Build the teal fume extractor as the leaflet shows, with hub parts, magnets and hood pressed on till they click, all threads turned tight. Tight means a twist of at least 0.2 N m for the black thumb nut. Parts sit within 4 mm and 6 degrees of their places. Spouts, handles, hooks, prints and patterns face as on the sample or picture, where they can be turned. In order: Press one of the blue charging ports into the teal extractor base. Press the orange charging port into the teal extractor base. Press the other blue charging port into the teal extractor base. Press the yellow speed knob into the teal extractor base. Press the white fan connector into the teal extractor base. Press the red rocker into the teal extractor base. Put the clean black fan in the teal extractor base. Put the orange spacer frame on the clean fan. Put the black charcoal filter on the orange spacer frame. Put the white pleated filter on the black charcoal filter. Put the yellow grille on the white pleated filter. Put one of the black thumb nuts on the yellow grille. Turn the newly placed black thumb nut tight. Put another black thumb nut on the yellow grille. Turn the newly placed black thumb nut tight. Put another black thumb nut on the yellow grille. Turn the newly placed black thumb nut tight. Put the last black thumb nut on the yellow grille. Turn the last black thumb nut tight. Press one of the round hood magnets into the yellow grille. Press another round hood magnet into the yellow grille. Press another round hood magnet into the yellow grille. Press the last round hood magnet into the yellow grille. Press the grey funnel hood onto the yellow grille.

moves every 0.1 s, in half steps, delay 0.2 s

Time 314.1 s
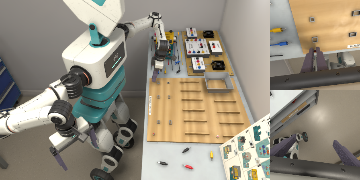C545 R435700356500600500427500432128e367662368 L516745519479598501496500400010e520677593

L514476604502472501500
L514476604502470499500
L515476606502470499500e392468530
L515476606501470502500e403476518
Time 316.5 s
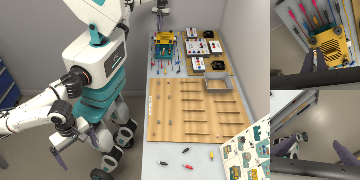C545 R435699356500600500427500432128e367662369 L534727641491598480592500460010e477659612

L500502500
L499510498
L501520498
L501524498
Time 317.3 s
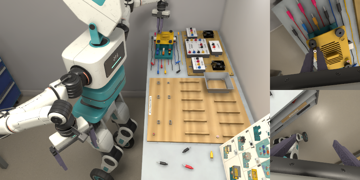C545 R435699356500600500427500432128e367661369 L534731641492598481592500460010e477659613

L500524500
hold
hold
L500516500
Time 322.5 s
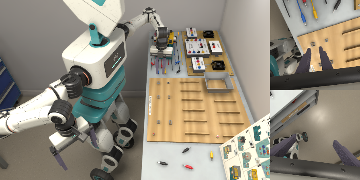C545 R435699356500600500427500432128e367662368 L526732514497599488598500478027e517674596

L492510390504490499500
L492508390504490499500
L492508390502490499500
L493508392502488499500
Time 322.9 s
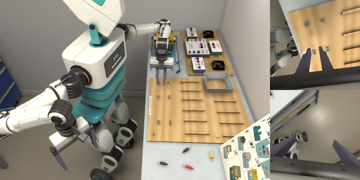C545 R435699356500600500427500432128e367662368 L525734490498600491599500486027e537682569

L493508392504488499500
L492510390504488499500
L492510390504488499500
L495508391502488499500
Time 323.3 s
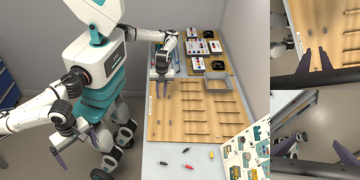C545 R435699356500600500427500432128e367662368 L524736467499600494600500494027e544685541

L493508392502488499500
L493512398502488499500e475488401
L494514410502488499500
L498516440502492499500
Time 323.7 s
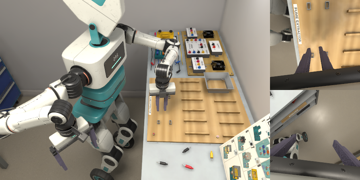C545 R435699356500600500427500432128e367662368 L522738443500600498600500504027e541685515

L500518469500496500500
L501514489
hold
hold
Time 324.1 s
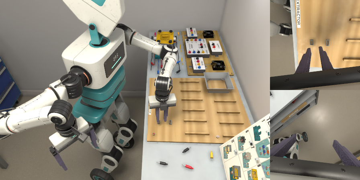C545 R435699356500600500427500432128e367662368 L521741429500600501599500510027e536684501

hold
B500500495
B500500480
L499500498 B500500463
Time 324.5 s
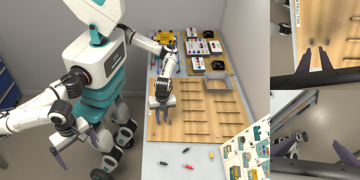C545 R435699356500600500427500432128e367662368 L521742429500600500599500510027e536684502

R496500499 B500500451
L498498499 B500500450
B500500460
B500500478
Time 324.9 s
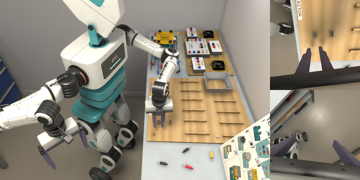C545 R422699356500600500420500440128e356662375 L515742420500600500600500501027e537684492

hold
R504500499 L502502501
hold
hold
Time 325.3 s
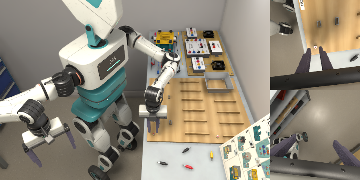C545 R412699358500600500416500446128e347662382 L510742414500600500600500493027e537684483

hold
L500508500
L500518500
L501528502
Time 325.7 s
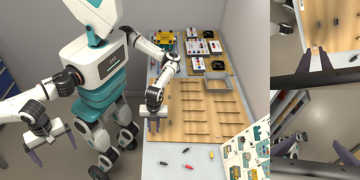C545 R413699358500600500416500446128e348662381 L510742414500600500600500493027e537684484

L501534502
L500530500
L500518500
L500508500
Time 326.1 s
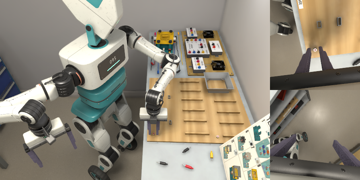C545 R413699358500600500416500446128e348662381 L510748414500600500600500493027e537687484

hold
hold
L500500500500500500473
hold
hold
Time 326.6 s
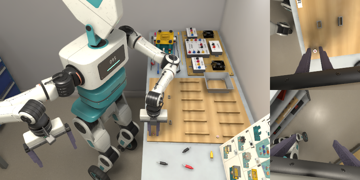C545 R413699358500600500416500446128e348662381 L510750414500600500600500493027e537688484

hold
hold
hold
L501486502
L503474512
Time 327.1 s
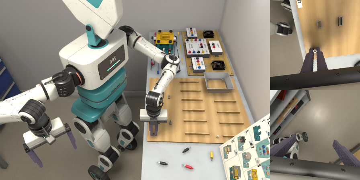C545 R413699358500600500416500446128e348662381 L510750414500600500600500493010e537688484

L515470539
L525472570500498500500
L533478590
L536486602502498501500
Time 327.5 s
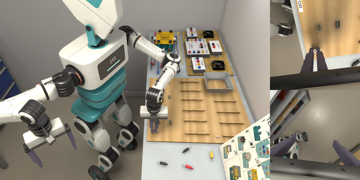C545 R413700357500600500416500446128e348662381 L511746418500600500600500493010e539687488

L536490606502498501500e538496600
L536490608502498499500e531492604
L536490608502496499500e524490610
L534490607
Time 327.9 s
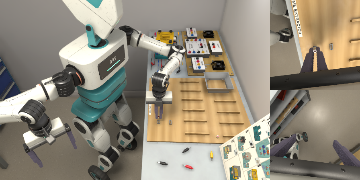C545 R413699358500600500416500446128e348662381 L519742439500600499600500495010e549687508

L534490607502498501500
L534490609502498501500
L534490609502498501500
L534490607502498501500
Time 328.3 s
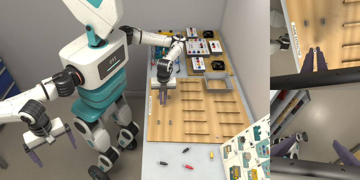C545 R413699358500600500416500446128e348662382 L527739462500600499600500497010e552685533

L533490605502496499500
L531490606
L530490608502498499500
L532488607502498501500
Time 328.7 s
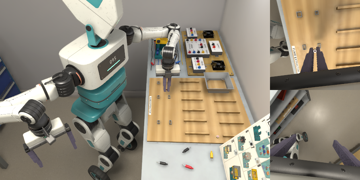C545 R413699358500600500416500446128e348662381 L534737486500600499600500499010e546681560

L532488607502496501500
L530490608
L530490608
L530488608499498498500
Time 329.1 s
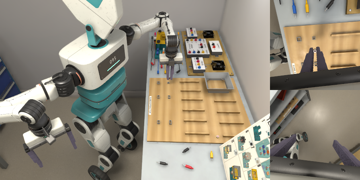C545 R413699358500600500416500446128e348662381 L541735509500600500600500501010e531672584

L530488608500496500500e408462550
L528490608502496499500e415472538
L528490608
L526488609502498499500
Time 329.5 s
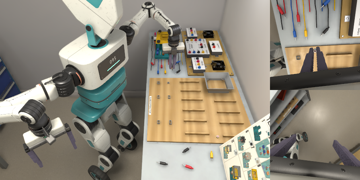C545 R413699358500600500416500446128e348662381 L547732533500600499600500503010e510662599

L523488608
L523490608502498499500
L523490608502496499500e460492507
L522490610e467502507
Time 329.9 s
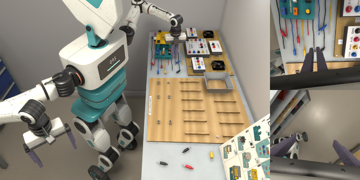C545 R413699358500600500416500446128e348662381 L553730557500600499600500505010e494656604

L520490611502498499500
L516490610502498499500
L514490610502498499500
L512490611502498499500
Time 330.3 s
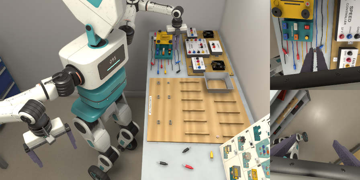C545 R413699358500600500416500446128e348661382 L558728581500600499600500507010e487655605

L508490610502498499500
L504492611502498499500
L500494612502496499500
L495498609
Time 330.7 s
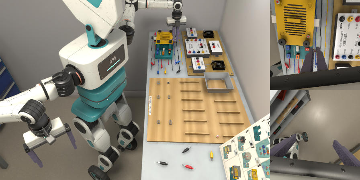C545 R413699358500600500416500446128e348661382 L560725605500600499600500508010e485655605

L493500604502498499500
L494504591
L496512561
L498516532
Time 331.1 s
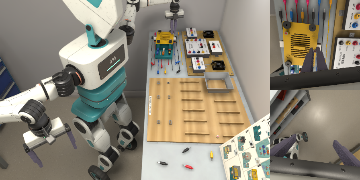C545 R413699358500600500416500446128e348661382 L559725629500600499599500511010e488656605

L501512512
hold
hold
L499498498500498500500
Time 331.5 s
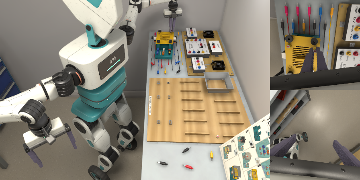C545 R413699358500600500416500446128e348661382 L558727638500600500599500511010e491657605

hold
L500500500
L500502500
L499512498
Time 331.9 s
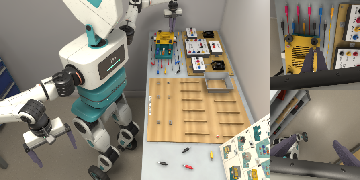C545 R413699358500600500416500446128e348661382 L558727638500600500599500512010e491657605

L499520498
L500522500
L502522499
L502522499
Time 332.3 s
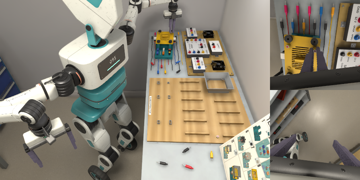C545 R413699358500600500416500446128e348661382 L558729638500600500599500512010e491658605

L500522500
L500524500
hold
hold
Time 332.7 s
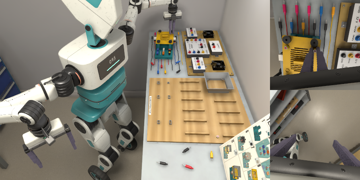C545 R412700357500600501416501446128e348661382 L558732638501600501599499512010e491659605

L500516500
L500508500
L500502500
L500496500
hold
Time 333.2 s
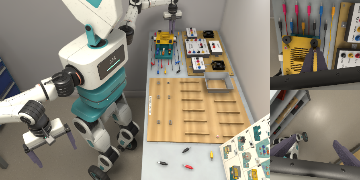C545 R412700357500600500416500446128e348661382 L558732638500600500599500512010e491659605

hold
hold
L500498500500500500512
L500500500
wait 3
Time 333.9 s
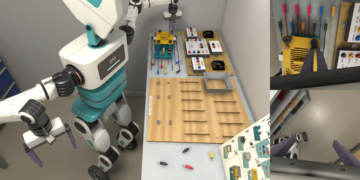C545 R413699358500600500416500446128e348661382 L558732638500600500599500512010e491658605

hold
hold
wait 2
L501488496
L501476487
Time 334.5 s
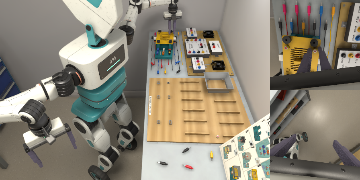C545 R413699358500600500416500446128e348661382 L558732638500600500599500512022e491658605

L505474457498496501500
L510476425496492499505
L512484401494490500500
L513494391494488500500
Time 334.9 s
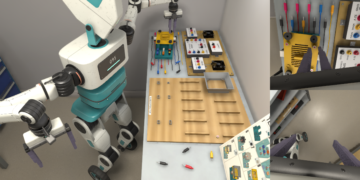C545 R413699358500600500416500446128e348661382 L559728634500600500599500513022e489657605

L515500388494488500500e494508502
L515502388493488498500e498506501
L517504388491488498500e510504499
L515506388492488500500
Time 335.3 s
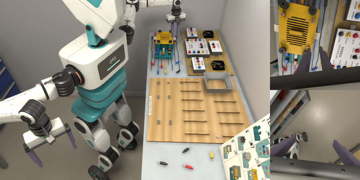C545 R413699358500600500416500446128e348662382 L562726611501600496598500521027e486656605

L516508386493488498500
L515508388493488498500
L517508388493488498500
L517508388493488498500
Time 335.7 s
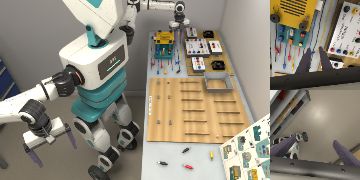C545 R413699358500600500416500446128e348662381 L565727586503600492595499530027e489657605

L517508388493488498500
L515508388493488498500
L515506388493488498500
L517508389493488498500
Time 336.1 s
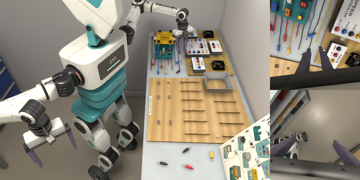C545 R413699358500600500416500446128e348662381 L568729562506599488592499538027e497658603

L517508389493488498500
L517508388493488498500
L517506388493488498500
L515506388493488498500
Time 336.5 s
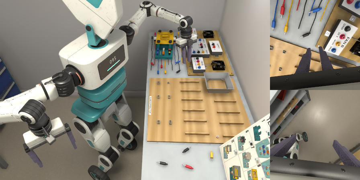C545 R413699358500600500416500446128e348662381 L572730537509598485589500547027e511662598

L515508390495488495500
L517508389495488495500
L517508389495488495500e568524431
L517506388495488495500e563522427
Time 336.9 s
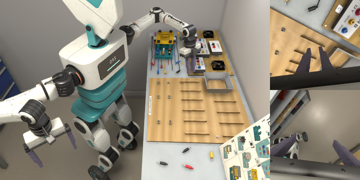C545 R413699358500600500416500446128e348662381 L575732513512598482584500554027e527670588

L517506389493488496500
L515508390493488498500
L517508389495488495500
L517506388495488495500
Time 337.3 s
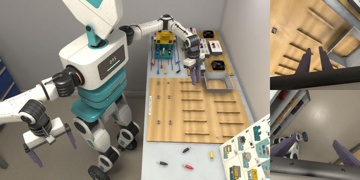C545 R413699358500600500416500446128e348662381 L579733488517596479579500562027e541675572

L515506390495488495500
L515508390495488495500
L517508389496488495500
L517506389496488495500
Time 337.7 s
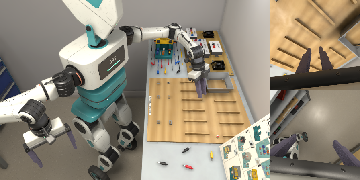C545 R413699358500600500416500446128e348662381 L583735464521595478572500569027e550680551

L517506389494488493500e505498399
L518508391494488493500e497498399
L520506391494488493500
L518508391495490495500
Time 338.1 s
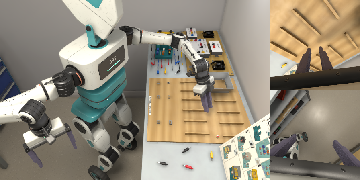C545 R413699358500600500416500446128e348662381 L586737439526594477566500575027e553682527

L517510398496490495500
L517512410496490495500
L513516440496494495500
L508518469
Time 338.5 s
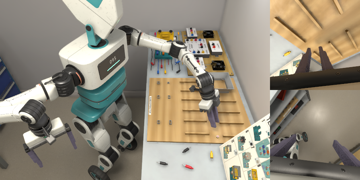C545 R413699358500600500416500446128e348662381 L589739416531592477559500581027e548681503

L506514490499498498500
hold
L500500500
hold
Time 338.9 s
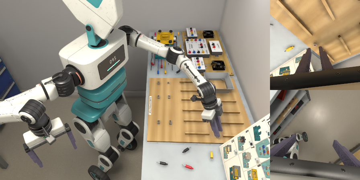C545 R413699358500600500416500446128e348662381 L591742407533592478556500583027e544682493

hold
L501508502
L501518502
L502528501
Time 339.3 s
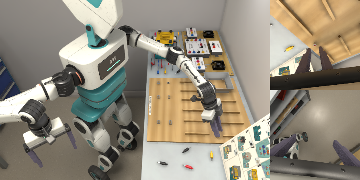C545 R413699358500600500416500446128e348662382 L591742407534591478556500583027e544682493

L502532499
L500528500
L500518500
L500510500
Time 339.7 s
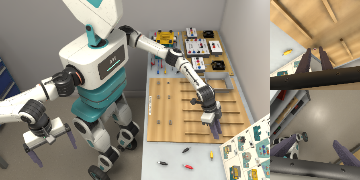C545 R413699358500600500416500446128e348662382 L591748407533592478556500583027e543684493

hold
hold
L500498500498500501473
hold
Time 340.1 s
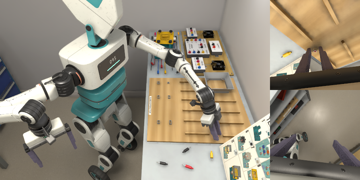C545 R413699358500600500416500446128e348662382 L591750407534591478556500583027e543686493

L501500502500500500500
hold
hold
hold
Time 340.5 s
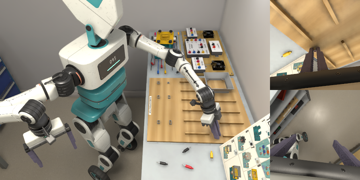C545 R413699358500600500416500446128e348662382 L591750407534591477556500583010e543686493

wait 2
L499488502
L497474511500502500500
L490468538500506500500e528488557
L480472572500508500500
L474480594500510500500
